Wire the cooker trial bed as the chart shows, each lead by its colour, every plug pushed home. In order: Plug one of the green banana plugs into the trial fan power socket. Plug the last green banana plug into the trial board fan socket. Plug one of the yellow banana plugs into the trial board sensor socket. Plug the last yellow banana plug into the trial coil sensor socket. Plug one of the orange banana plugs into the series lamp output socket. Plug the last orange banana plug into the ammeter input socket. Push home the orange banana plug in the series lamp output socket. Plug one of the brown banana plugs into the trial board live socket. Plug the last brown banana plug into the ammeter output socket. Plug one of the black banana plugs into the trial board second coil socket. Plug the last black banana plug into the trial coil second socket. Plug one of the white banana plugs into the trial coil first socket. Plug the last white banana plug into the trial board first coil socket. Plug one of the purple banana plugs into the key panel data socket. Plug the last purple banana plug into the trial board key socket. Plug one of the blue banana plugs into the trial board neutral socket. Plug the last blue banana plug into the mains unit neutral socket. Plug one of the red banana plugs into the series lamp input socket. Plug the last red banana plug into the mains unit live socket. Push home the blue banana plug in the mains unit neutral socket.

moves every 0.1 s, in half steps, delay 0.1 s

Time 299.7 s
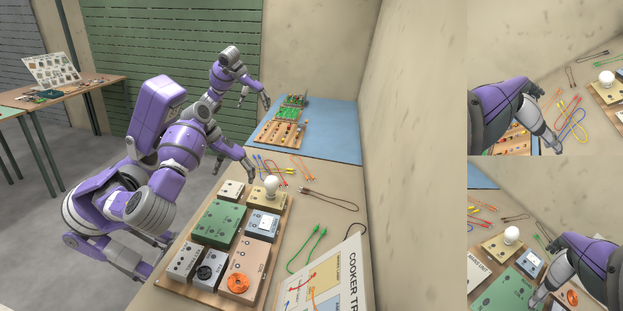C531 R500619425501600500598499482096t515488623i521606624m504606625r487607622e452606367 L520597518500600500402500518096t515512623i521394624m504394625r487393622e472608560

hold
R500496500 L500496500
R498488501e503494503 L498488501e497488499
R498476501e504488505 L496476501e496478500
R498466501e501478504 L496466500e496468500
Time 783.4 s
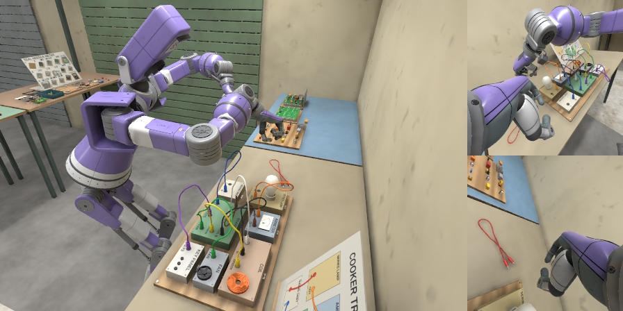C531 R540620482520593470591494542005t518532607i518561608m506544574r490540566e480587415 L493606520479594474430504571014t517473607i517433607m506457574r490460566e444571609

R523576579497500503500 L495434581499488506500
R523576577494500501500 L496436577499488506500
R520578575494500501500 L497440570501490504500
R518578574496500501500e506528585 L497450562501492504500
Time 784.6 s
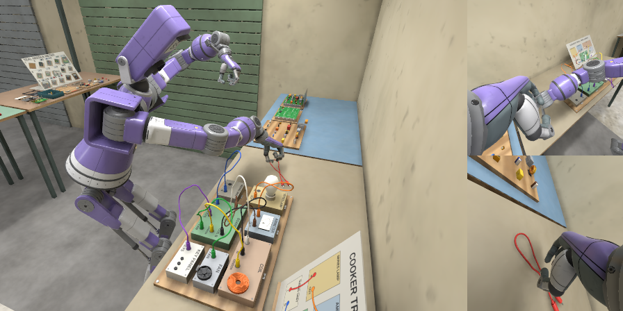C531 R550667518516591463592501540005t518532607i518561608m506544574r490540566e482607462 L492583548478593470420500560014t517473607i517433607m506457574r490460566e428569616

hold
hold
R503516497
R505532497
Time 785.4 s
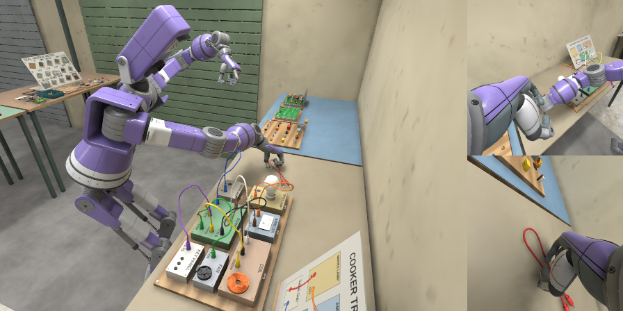C531 R551676518516591463592500540005t518532607i518561608m506544574r490540566e480612465 L492583548478593470420500560014t517473607i517433607m506457574r490460566e428569616

R500512500
hold
hold
Rt500503500i500499501
Rt500505500i500496501
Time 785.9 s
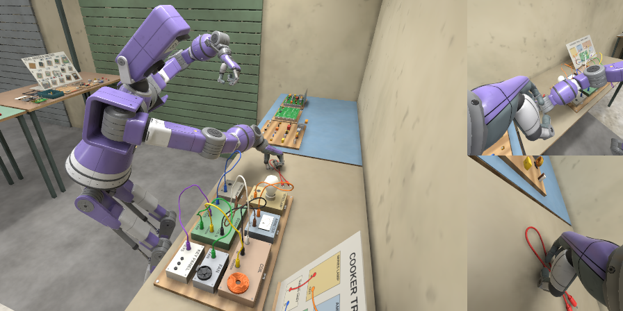C531 R551676518517591463592500540005t517533606i518561607m506544574r490540566e479613466 L491583548478593470420500560014t517473607i517433607m506457574r490460566e428569616

hold
Ri500496501
Ri500496501
Rt500501500i500496500
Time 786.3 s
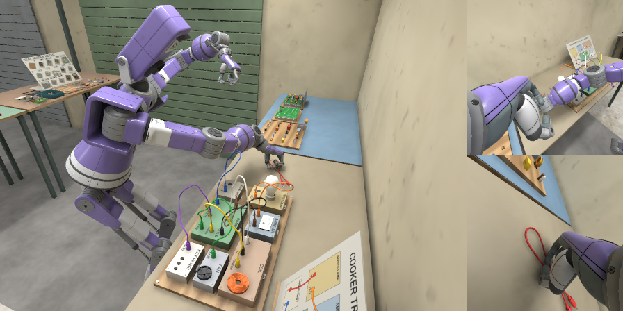C531 R551676518517591463592499540000t517537606i518559607m506544574r490540566e480613466 L492583548478593470420500560014t517473607i517433607m506457574r490460566e428569616

Rt500501500i500496500
Rt500502500i500496500
Rt500503501i500496501
Ri500496501
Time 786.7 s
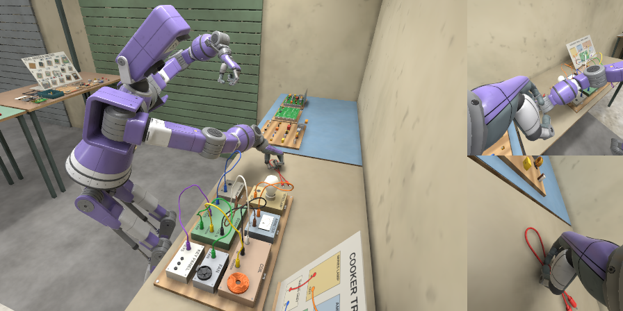C531 R551676518517591463592499540000t517539606i519556607m506543574r490540566e479613466 L492583548478593470420500560014t517473607i517433607m506457574r490460566e428569616

Rt500504500i500496500
Rt501504500i501496500
Rt501504500i501496500
Rt501504499i500500501
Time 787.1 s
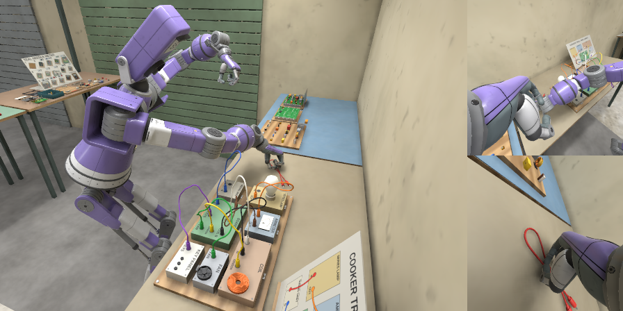C531 R551676518517591463592499540000t517541607i519554608m506543574r490540566e479613466 L491583548478593470420500560014t517473607i517433607m506457574r490460566e428569616

Rt501502498i500497499r500500499
Rt501506496i501494497m500500498r500500497
Rt502509494i502490495m500500497
Rt502510494i502490495m500500497r500500497
